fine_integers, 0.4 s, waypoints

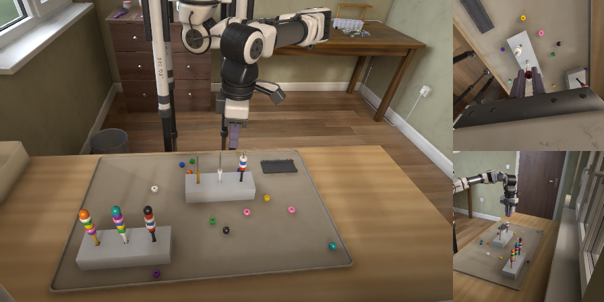R 677 60 982, 1 0 -100, 99 -17 1, 14. Base. Camera 1180 -34 1366, -76 12 -63, 11 99 5
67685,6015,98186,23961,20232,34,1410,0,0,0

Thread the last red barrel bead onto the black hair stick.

66105,9639,97562,24082,20181,-33,0,-81,47,4
